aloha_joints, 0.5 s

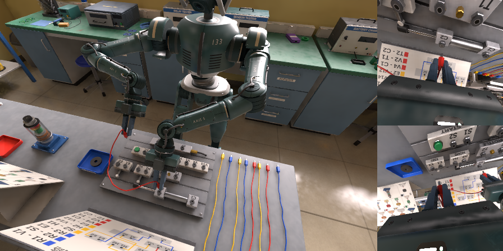R joints 77 60 -86 129 37 -75 76, 488 -214 163, 70 0 -71, 0 100 -1, 13. L joints 88 3 -106 67 55 -61 79, 637 -23 101, 62 0 -78, -1 100 0, 12. Torso joints 386. Base. Camera 860 143 710, -65 -17 -74, -27 96 1
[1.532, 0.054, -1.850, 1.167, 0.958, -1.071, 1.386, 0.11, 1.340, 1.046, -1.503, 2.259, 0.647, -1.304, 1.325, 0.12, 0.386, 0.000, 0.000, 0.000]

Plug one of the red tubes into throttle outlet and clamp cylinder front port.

[1.509, 0.035, -1.851, 1.116, 0.950, -1.043, 1.367, 0.00, 1.341, 1.046, -1.503, 2.259, 0.649, -1.304, 1.323, 0.00, 0.386, 0.000, 0.000, 0.000]
